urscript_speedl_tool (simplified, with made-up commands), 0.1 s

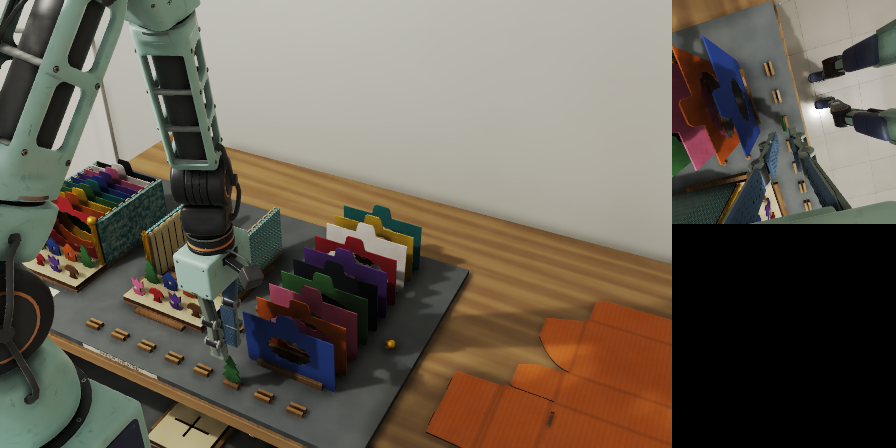R -169 715 741, 1 100 0, -47 1 -88, 20. Base. Camera 1620, 0 56 83, 100 0 0

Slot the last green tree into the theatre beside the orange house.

speedl(in_tool([-0.005, 0.001, 0.095, -0.04, 0.00, 0.04]), a=5)
rq_move(218)
set_base([0.000, 0.000, 0.00])
